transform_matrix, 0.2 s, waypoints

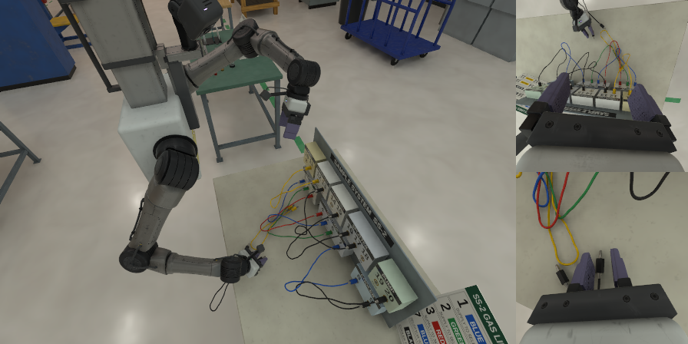R 229 -356 42, 67 33 -66, 42 -91 -2, 28. L 401 -165 524, -34 -21 -92, 17 94 -28, 94. Base. Camera 175 -768 1033, 13 66 -74, 96 -26 -6
right matrix: 0.607 0.421 0.674 0.229 0.266 -0.907 0.327 -0.356 0.749 -0.019 -0.662 0.042; gripper: 0.028
left matrix: -0.924 0.171 -0.341 0.401 0.253 0.944 -0.213 -0.165 0.286 -0.283 -0.916 0.524; gripper: 0.094
base: 0.000 0.000 0.000

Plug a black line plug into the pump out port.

right matrix: 0.491 0.485 0.723 0.210 0.255 -0.874 0.414 -0.367 0.833 -0.019 -0.553 0.042
left matrix: -0.929 0.166 -0.332 0.402 0.245 0.946 -0.212 -0.166 0.279 -0.278 -0.919 0.524
